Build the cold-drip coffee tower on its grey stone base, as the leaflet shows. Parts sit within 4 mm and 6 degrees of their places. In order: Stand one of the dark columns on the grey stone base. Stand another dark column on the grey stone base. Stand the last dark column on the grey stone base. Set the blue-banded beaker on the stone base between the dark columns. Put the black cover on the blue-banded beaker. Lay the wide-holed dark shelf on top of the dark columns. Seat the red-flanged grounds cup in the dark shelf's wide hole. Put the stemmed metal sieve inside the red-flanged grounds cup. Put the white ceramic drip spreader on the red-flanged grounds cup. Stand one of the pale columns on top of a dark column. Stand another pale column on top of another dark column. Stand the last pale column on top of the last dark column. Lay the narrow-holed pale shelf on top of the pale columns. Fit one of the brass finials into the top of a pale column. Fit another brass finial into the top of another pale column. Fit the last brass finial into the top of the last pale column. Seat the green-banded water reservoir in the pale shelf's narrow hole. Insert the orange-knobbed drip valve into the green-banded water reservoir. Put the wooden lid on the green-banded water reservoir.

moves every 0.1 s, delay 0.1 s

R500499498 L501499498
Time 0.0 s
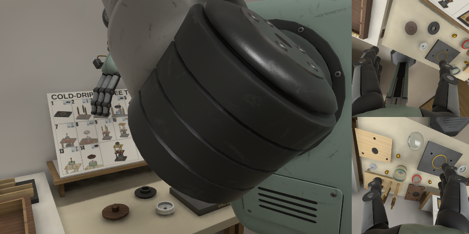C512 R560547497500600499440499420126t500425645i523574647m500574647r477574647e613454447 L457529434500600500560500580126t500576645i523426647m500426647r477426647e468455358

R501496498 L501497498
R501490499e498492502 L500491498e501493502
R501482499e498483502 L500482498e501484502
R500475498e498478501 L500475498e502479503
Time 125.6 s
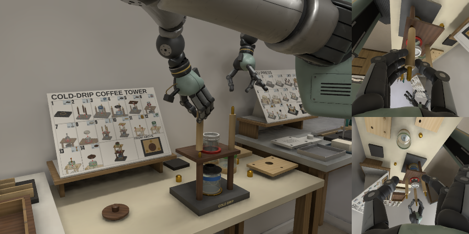C512 R561526529479593470581499441050t500465645i523601631m500533647r477603629e651463557 L512538454537587533434500575018t500518644i523487645m500482647r477487646e481466355

L502502499
L502503498
L501504498
L501504499
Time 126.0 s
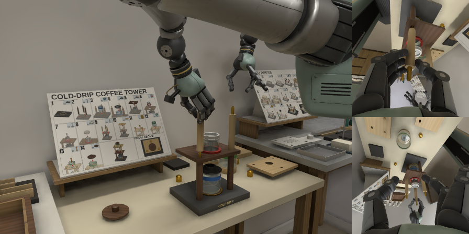C512 R561527529479593470581499441050t500465645i523601631m500533647r477603629e651463557 L513539454537587533434500575018t500518644i523487645m500482647r477487646e481467354

L501504499
L501505499
L500505499
L500505499
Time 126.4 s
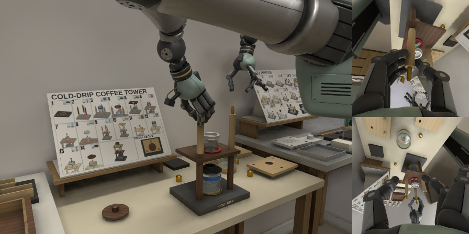C512 R561526529479593470581499441050t500465645i523601631m500533647r477603629e651463557 L513541454537587533434500575018t500518644i523487645m500482647r477487646e481468355

L501505499
L501505499
L501504499
L501502499
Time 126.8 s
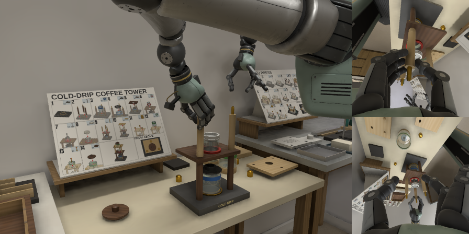C512 R561526529479593470581499441050t500465645i523601631m500533647r477603629e651463557 L513544454537587533434500575018t500518644i523487645m500482647r477487646e480469355

hold
L501499499
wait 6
Rt500497501i500501499m500503501r500498501
Rt500487504i500494505m500514503r500491507
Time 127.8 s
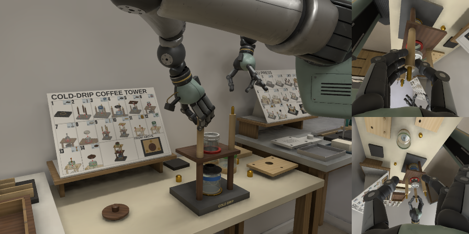C512 R561526529479593470581499441050t500465645i523601631m500533647r477602629e651463557 L513544454537587533434500575018t500518644i523487645m500482647r477487646e480469355

Rt500475504i500483512m500523503r500483512
Rt500466500i500482512m500533500r500477514
Rt500470497i500482510m500524498r500480511
Rt500481496i500490503m500517496
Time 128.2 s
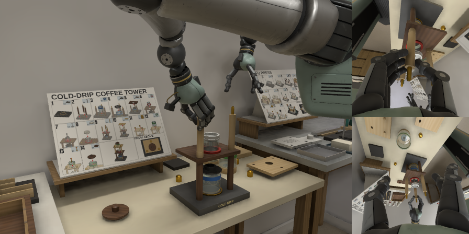C512 R561526529479593470581499441115t500433648i523577647m500566649r477579644e651463557 L513544454537587533434500575018t500518644i523487645m500482647r477487646e480469355

Ri500497500
hold
Ri500501499m500501500
R502502499500503499500t500502499i500497499m500496500r500496500 Lt500498500m500503499
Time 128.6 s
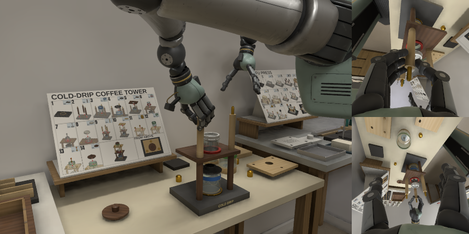C512 R561526529479593470581499441126t500426646i523574647m500573647r477575647e651463557 L513544454537587533434500575018t500518644i523487645m500482647r477487646e480469355

R504507498500507498500t500506500i500493500m500492500r500492500 Lt500501500m500499500
R507513497500512498500t500509500i500491500m500490500r500490500 L501499499i500499500r500499500
R509517497500516497500t500510500i500490500m500490500r500490500 Lt500501500m500499500
R510519497500517496500t500509499i500490499m500490499r500490499 Lt500501500i500498500m500499500r500498500
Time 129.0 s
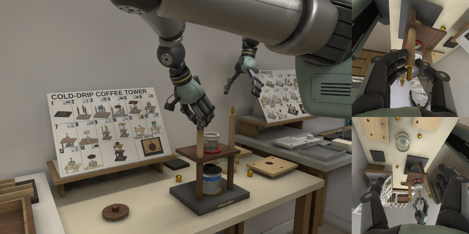C512 R564532529478594473570496429110t500434646i523563647m500562647r477563647e654466557 L513544454537587533434500575021t500519644i523486645m500481647r477486646e480469355

R510519497501518496500t500507499i500490499m500490499r500490499 Lt500502500i500497500m500498500r500497500
R509520497501518495500t500506500i500491500m500496500r500491500 L500494499t500505500i500494500m500496500r500494500
R509520497500518495500t500507500i500496500m500496500r500496500 L500485499t500505500i500493501r500493501
R510521497500519496500i500499500m500499500r500499500 L501478499i500494501r500494501
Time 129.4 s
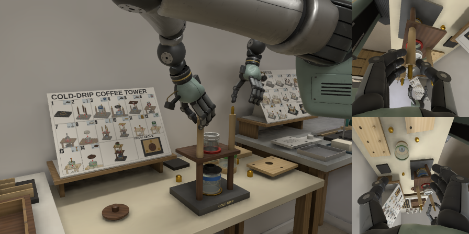C512 R567541528478595480548492413094t500442645i523552647m500553646r477552647e656469557 L513541454537587533434500575028t500523645i523481646m500477647r477481646e481468355

R510520497501519496500t500499500i500498500m500495500r500497500 L501475499
R510520497500518496500t500498499m500498500r500498500 L501473499r500498500
R510520497500518496500t500502499e498502500 L500472499
R510520497500519495500t500502500 L489476495500502500500t500504500i500496500m500497499r500496500
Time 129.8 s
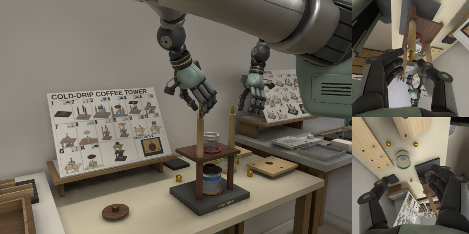C512 R571549527479597485525490404090t500443645i523551647m500550646r477550647e657472557 L513531454537587533434500575030t500524645i523478646m500476647r477477647e482465354

R509519497501518496500t500506500i500498500m500498500r500497500 L471485490499504502500t500507500i500492500m500493499r500493500
R509520497501518496500t500503500i500499500m500500501r500499500 L458492487498505503500t500509500i500490500m500491500r500491500
R508520497500518496500t500503500m500499500 L455498485497505503500r500493500e501490506
R509520497500518495500i500501500m500501500r500501500 L453500485497505503500t500505500e501487509
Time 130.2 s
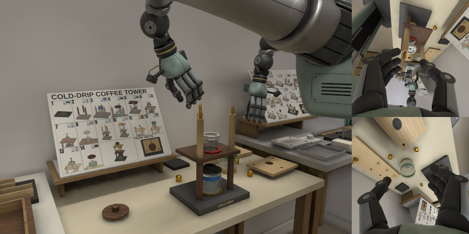C512 R575558526482598491497490401085t500447645i523550647m500550647r477549647e656473558 L499526450536588529438499579044t500531645i523469646m500469647r477470647e483462353

R510520498500519495500 L453500485497506504500e501484512
R510520498500519496500r500501500 L454500485497506504500e501482515
R510520497500518496500 L456500485497505504500e501482518
R510520497501518496500 L462499487498504503500e502482518
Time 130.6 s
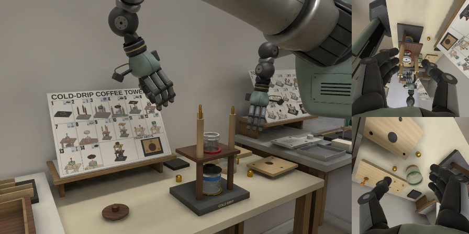C512 R579567525487599495468491406085t500448645i523550647m500550647r477550647e652475559 L479526444534591523445500583049t500534645i523467646m500467647r477467647e484456357

R509520497501518496500 L472499490498503503500e502485516
R509520497500518496500 L483500494e501491512
R510520497500519496500 Le500497507
R510520498500518496500
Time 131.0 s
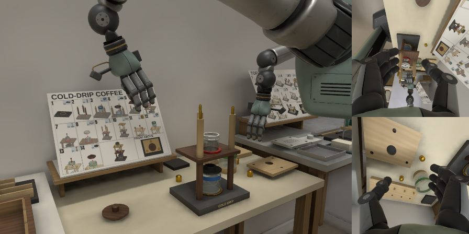C512 R582576524492600499443495418085t500448645i523550647m500550647r477550647e647477560 L467526441533592520448500585049t500535645i523467646m500467647r477467647e485450362

R509519498500518496500
R508520498500518495500 L501499499
R507521498500517496500
R505522498501512497500
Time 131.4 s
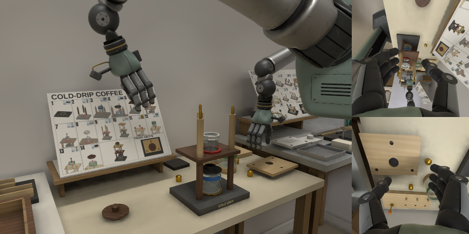C512 R586585524499600500423499436085t500448645i523550647m500550647r477550647e642480561 L468526441532593520448500585049t500535645i523467646m500467647r477467647e485450362

R504523498
R503518499500501500500e499515501
R502508500
R502501500
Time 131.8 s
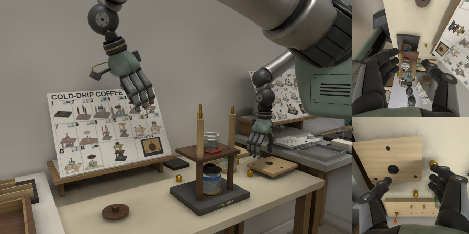C512 R587594523501600500418501443085t500448645i523550647m500550647r477550647e639487562 L467526441532593520448500585049t500535645i523467646m500467647r477467647e485450362

hold
hold
R500505499
R500514499m500499500
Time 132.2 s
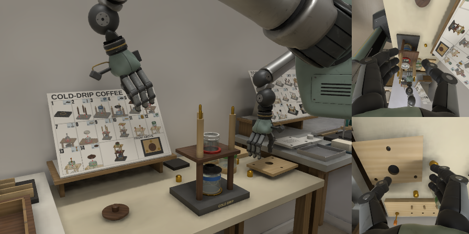C512 R587594523501600500418501443085t500448645i523550647m500550647r477550647e639487562 L468526441532593520448500585049t500535645i523467646m500467647r477467647e485450362

R500523499t500502500i500499500r500499500
R500528499t500505500i500498500m500497500r500497500e494519499
R500525499t500502500m500498500r500498500e499519500
R501519499t500504500i500496500m500495500r500496500
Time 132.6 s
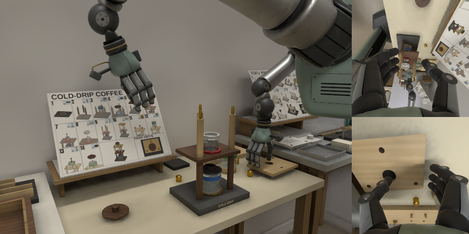C512 R587605523501600500418501443081t500450645i523549647m500549647r477548647e636492562 L467526441532593520448500585049t500535645i523467646m500467647r477467647e485450362

R501511499t500506500i500493500m500493500r500493500
R501504500500500501500t500510500i500490500m500490500r500490500
Rt500509500i500489500m500489500r500489500
Rt500496500i500488500m500500501r500501500
